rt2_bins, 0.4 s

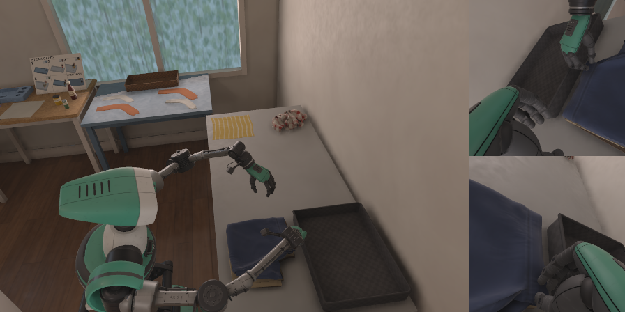R 694 -9 66, 1 0 -100, 43 90 1, 10, tips 15 34 124, 21 59 125, 4 59 125, -13 60 122, -28 62 109. L 616 205 182, 7 -4 -100, -81 57 -8, 45, tips 15 -17 124, 21 -76 125, 4 -77 125, -13 -77 122, -28 -79 109. Base. Camera 436 -765 1173, 6 78 -62, 99 -12 -6

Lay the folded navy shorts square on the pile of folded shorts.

0 128 128 126 128 128 128 229 128 128 128 128 128 128 128 128 128 128 128 128 128 128 128 128 128 128 128 128 128 138 128 128 128 128 128 128 128 128 128 128 128 128 128 128 128 128 128 128
